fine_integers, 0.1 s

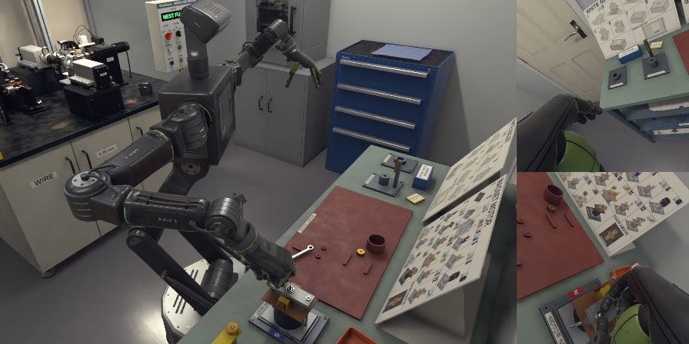R 317 -510 114, -1 1 -100, 100 6 -1, 0, tips 17 35 106, 19 55 108, 6 45 63, -10 42 56, -22 42 51. L 333 302 306, 0 0 -100, -100 0 0, 96, tips 15 12 123, 21 -106 124, 4 -106 125, -13 -107 122, -28 -104 102. Base. Camera 376 -1083 775, -13 84 -53, 99 15 -1
31721,-51044,11377,-21490,-22796,-4,0,1655,3525,10625,1879,5533,10815,626,4450,6344,-1049,4226,5625,-2201,4160,5118,33255,30198,30632,22221,-22189,-39,9600,1504,1201,12308,2111,-10567,12423,402,-10621,12530,-1255,-10689,12155,-2816,-10437,10222,0,0,0

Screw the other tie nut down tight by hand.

31452,-50983,11201,-25194,-18695,-3,0,1826,4134,10287,1986,4891,10461,625,4402,6382,-1070,4249,5608,-2128,4073,5192,33241,30187,30637,22219,-22190,-36,9600,1502,1195,12310,2112,-10563,12425,402,-10616,12531,-1257,-10692,12153,-2816,-10435,10223,1,11,0
